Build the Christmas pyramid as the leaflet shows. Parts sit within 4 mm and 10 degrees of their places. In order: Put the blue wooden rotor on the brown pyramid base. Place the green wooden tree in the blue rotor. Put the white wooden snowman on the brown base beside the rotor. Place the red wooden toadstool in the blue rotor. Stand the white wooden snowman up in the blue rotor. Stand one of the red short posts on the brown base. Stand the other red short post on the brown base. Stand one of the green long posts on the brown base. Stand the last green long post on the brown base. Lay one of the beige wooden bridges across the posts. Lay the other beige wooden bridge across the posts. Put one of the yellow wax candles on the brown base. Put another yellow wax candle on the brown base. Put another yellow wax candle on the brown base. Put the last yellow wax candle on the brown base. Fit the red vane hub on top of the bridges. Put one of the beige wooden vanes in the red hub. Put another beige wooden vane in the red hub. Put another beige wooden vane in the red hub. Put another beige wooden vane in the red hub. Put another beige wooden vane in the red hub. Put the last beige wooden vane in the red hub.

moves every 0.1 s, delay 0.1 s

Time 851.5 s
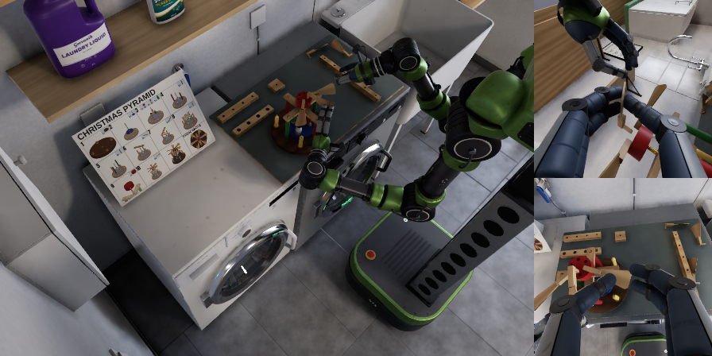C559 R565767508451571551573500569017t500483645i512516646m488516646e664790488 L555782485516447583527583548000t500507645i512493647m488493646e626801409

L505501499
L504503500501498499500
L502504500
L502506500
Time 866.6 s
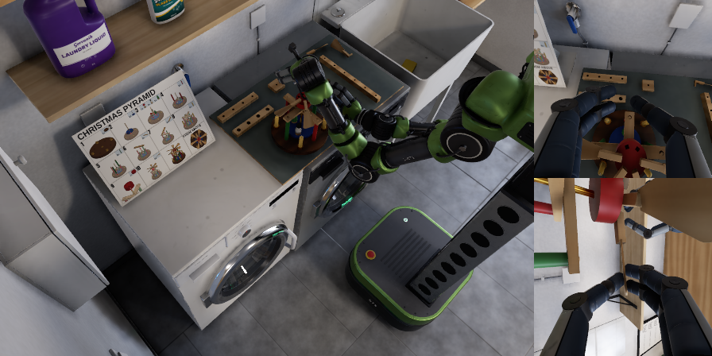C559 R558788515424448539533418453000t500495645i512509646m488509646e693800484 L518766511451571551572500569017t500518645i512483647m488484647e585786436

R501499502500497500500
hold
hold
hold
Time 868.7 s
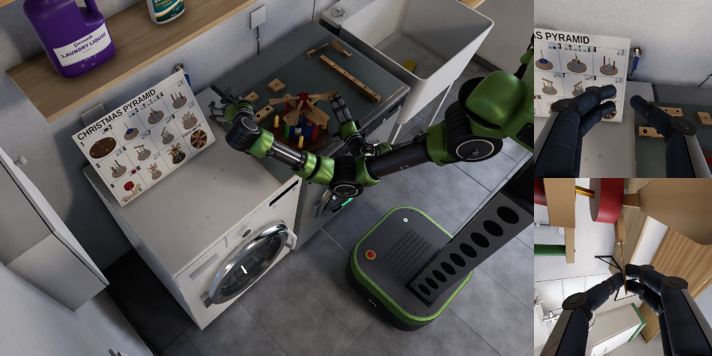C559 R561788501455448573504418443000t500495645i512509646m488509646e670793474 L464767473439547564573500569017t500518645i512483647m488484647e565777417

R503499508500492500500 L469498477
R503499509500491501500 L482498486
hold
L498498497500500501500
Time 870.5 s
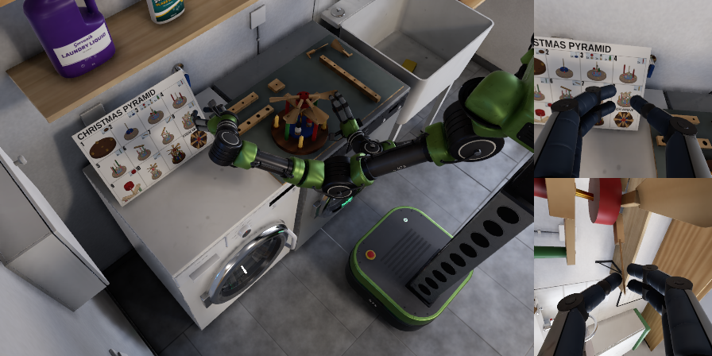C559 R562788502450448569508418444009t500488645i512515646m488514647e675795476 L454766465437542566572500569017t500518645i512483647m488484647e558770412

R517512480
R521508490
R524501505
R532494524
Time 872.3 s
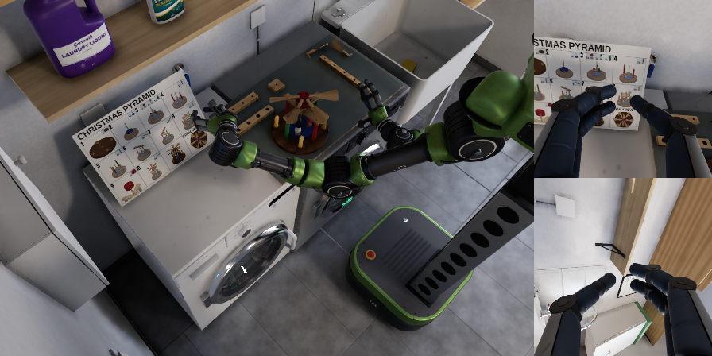C559 R588787516450448569508418444017t500482646i512517646m488516647e703801484 L454766465437542566572500569017t500518645i512483647m488484647e558770412

B524478500
B534469500
B539465500
B538467500
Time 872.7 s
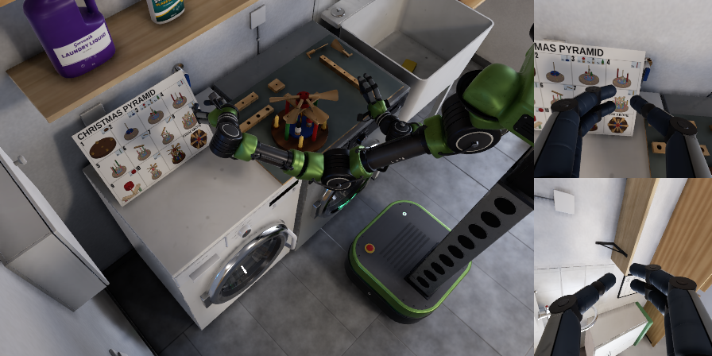C559 R588787530450448569508418444017t500482646i512517646m488516647e703801501 L454766479437542566572500569017t500518645i512483647m488484647e558770429

B530474500
B518484500
hold
hold
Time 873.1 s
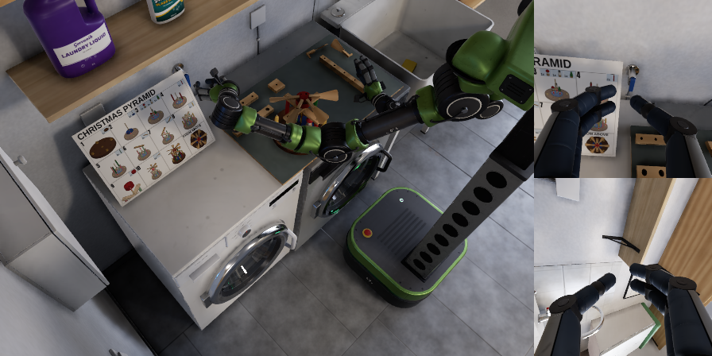C559 R587788547450448570508417444017t500482646i512517646m488516647e702801512 L453767496437543565572501569017t500518645i512483647m488484647e557770440

hold
hold
hold
hold
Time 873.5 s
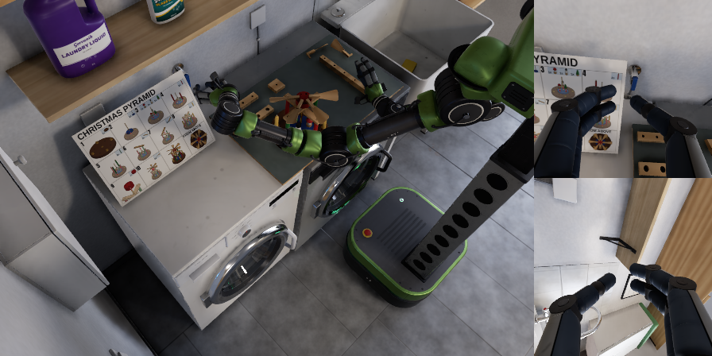C559 R588787543450447569508418443017t500482646i512517646m488516647e702801512 L453766492437542566572500569017t500518645i512483647m488484647e557770440

hold
hold
hold
hold
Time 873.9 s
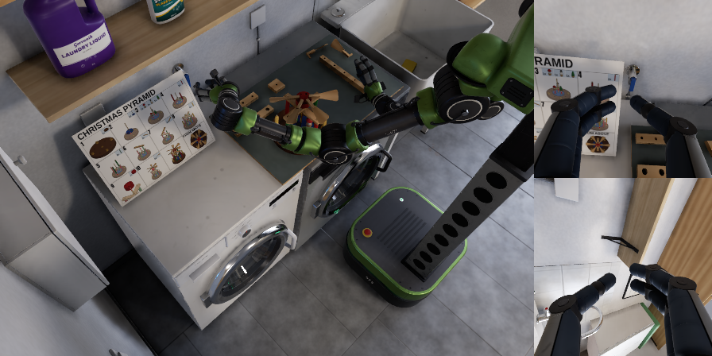C559 R588787545450448569508418444017t500482646i512517646m488516647e702801512 L453766494437542566572500569017t500518645i512483647m488484647e557770440

hold
hold
hold
hold
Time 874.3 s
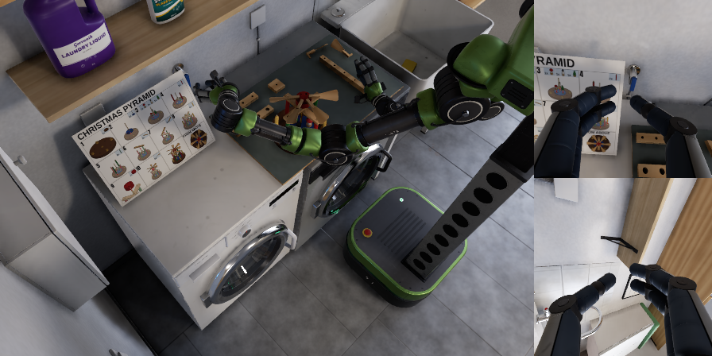C559 R587787545450448569508418444017t500482646i512517646m488516647e702801512 L453766494437542566572500569017t500518645i512483647m488484647e557770440

R502501499 L502500499
R502507499e499508500 L502507499e499507500
R501517500e499517500 L502516500e499516500
R501525500e499525500 L502525500e499524500
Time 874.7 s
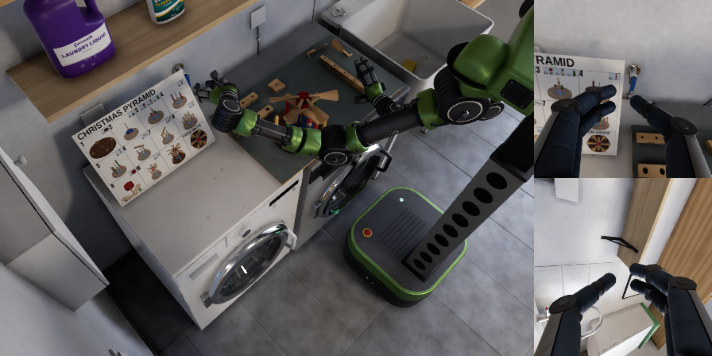C559 R588789545450448569508418444017t500482646i512517646m488516647e702802512 L453768494437542566572500569017t500518645i512483647m488484647e557772440

R501529501e499528500 L501528501e499528500
R501526500e499528500 L501525500e499527500
R502518500e499521500 L501517500e499520500
hold
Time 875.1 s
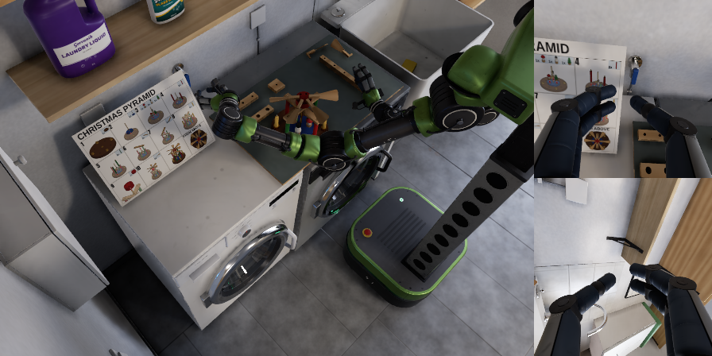C559 R587797545450448569508418444017t500482646i512517646m488516647e702809512 L453776494437542566572500569017t500518645i512483647m488484647e557779440

hold
hold
hold
R500500502498497495500t500494500i500506500m500507500 L511497502
R500500505495493489500t500491500i500509500m500509500 L522493505
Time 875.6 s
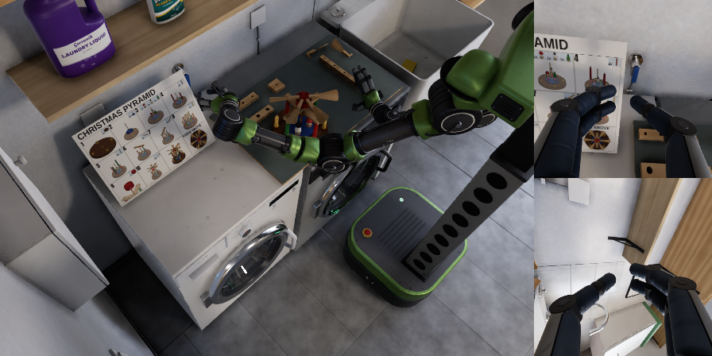C559 R588798545450448569508418444017t500482646i512517646m488516647e702812512 L453777494437542566572500569017t500518645i512483647m488484647e557782440

R498500510491489481500 L540487509
R497501517487486474500m500505500 L555481512
R493501524485483470500 L568478515
R491502530483481468500 L576475517
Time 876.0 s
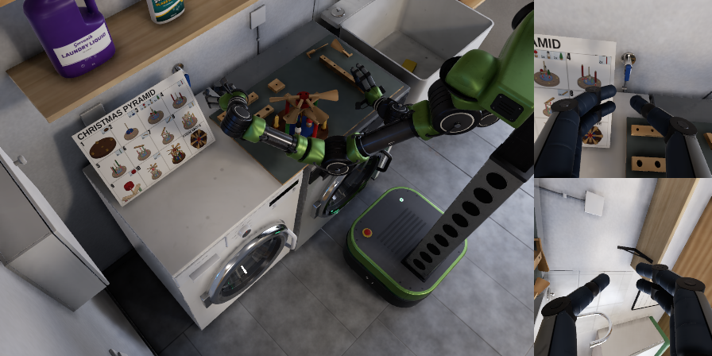C559 R586799548434466567496412452034t500474646i512525646m488525647e708812513 L464774497437542565572500569017t500518645i512483647m488484647e565789442

R488503537482479468500 L580474518
R487504542482478468500 L581474518
R486505548482476469500 L582474519
R486506553482475469500 L582474519
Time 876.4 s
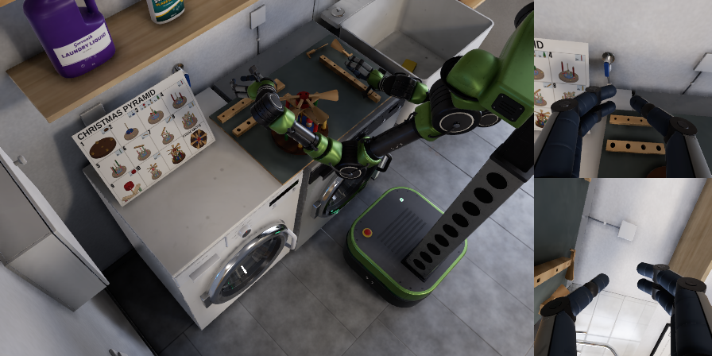C559 R582801558418499557477410464035t500473646i512526646m488525647e706812513 L484767502437542565572501569017t500518645i512483647m488484647e575796444

R486508558483474470500 L578475518
R488509562483473470500 L571477516
R491511567485471471500 L557481513
R494511571486470472500 L542486509
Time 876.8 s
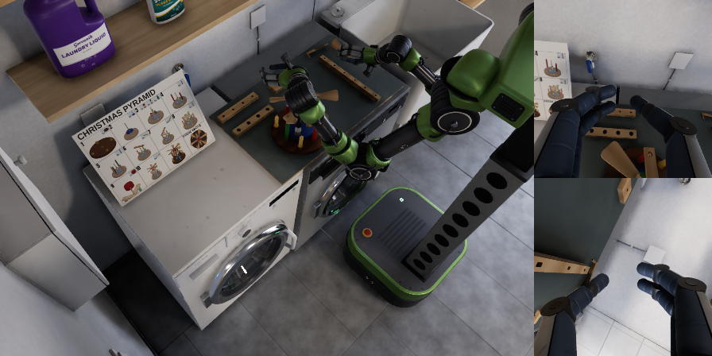C559 R576806577412539528454416471035t500473646i512526646m488525647e683808525 L510759508437542565572501569017t500518645i512483647m488484647e586802447

R498512574488469472500 L526491506
R503513575489469472500
R509514575491469472500 L507497501
R514514573493469472500
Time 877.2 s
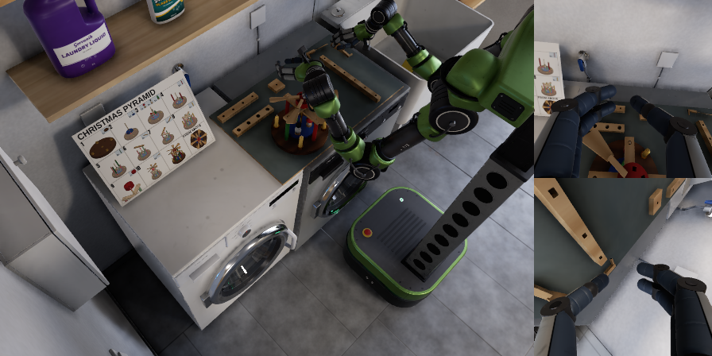C559 R575810596422562498442426465035t500473646i512526646m488525647e669799542 L518757510437542565572500569017t500518645i512483647m488484647e588803447

R521515569495469472500 L502499499
R525515562496469472500
R524514547497473475500
R520512530497479479500
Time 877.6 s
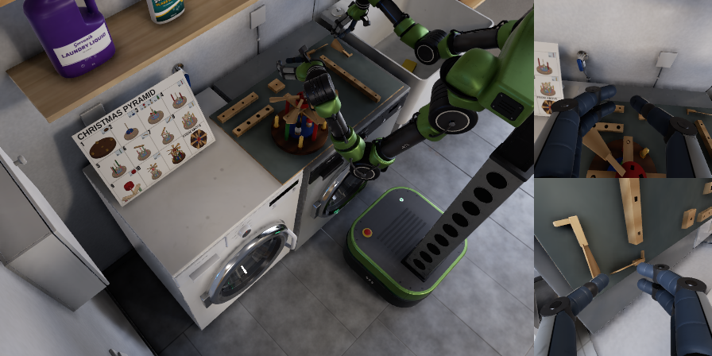C559 R580816619452582469437443447035t500473646i512526646m488525647e654774568 L518756510437542565572500569017t500518645i512483647m488484647e588803447

R511513512499486485500
R503514500
R499511495
hold
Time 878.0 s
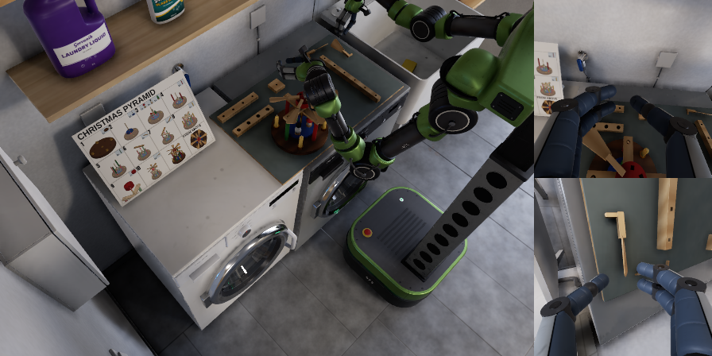C559 R584820625470587462437452439035t500473646i512526646m488525647e650764572 L518756510437542565572500569017t500518645i512483647m488484647e588803447

hold
hold
hold
hold
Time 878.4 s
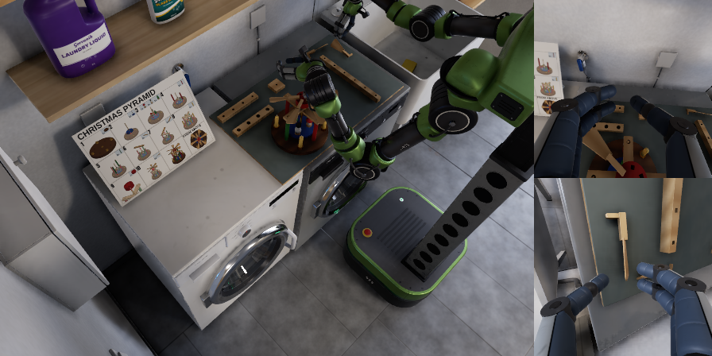C559 R583822624472588462437453438035t500473646i512526646m488525647e649764572 L518756510437542566572500569017t500518645i512483647m488484647e588803447

hold
hold
R502499498
hold
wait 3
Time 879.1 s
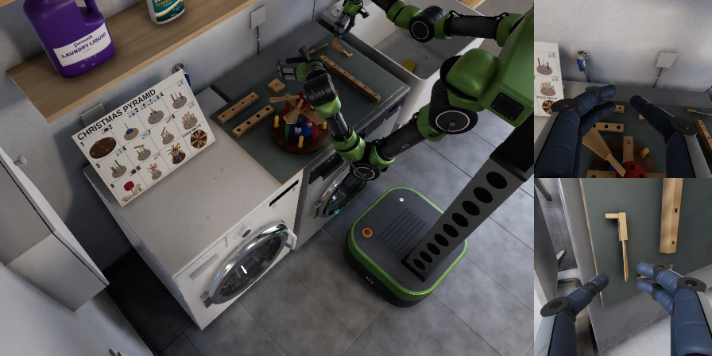C559 R583822623472588462437453438035t500473646i512526646m488525647e649765571 L518756510437542566572500569017t500518645i512483647m488484647e588803447

R498504498t500505500i500496500m500495500
R495509497
R492515494t500505500m500495500
R491517491t500505500i500496501m500495500
R492517490t500505500i500496501m500495500
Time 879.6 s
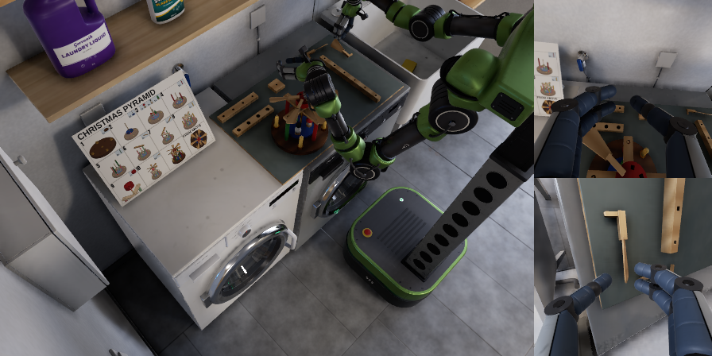C559 R582825623472588462437453438026t500478646i512522646m488521647e647763571 L518756510437542566572500569017t500518645i512483647m488484647e588803447

R493514491t500505500i500496500m500495500
R496510493t500505500i500494500m500495500
Rt500505500i500494500m500495500
Rt500505500i500495500m500495500
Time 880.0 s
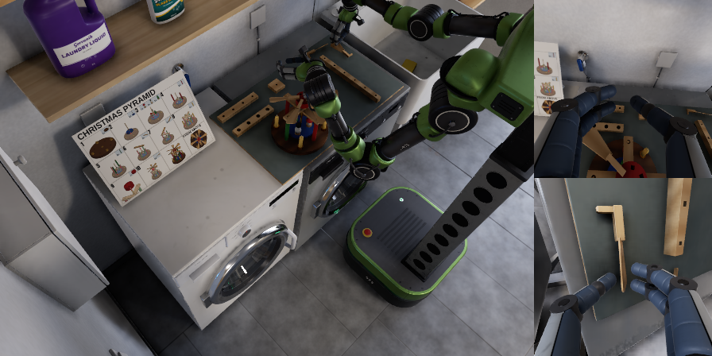C559 R579829620472588462437453438015t500484646i512517647m488515647e646762570 L518756510437542566572500569017t500518645i512483647m488484647e588803447

Rt500505500i500494500m500495500
R502500499499500500500t500505500i500494500m500495500
Rt500505500i500494500m500495500
Rt500505500i500494500m500495500
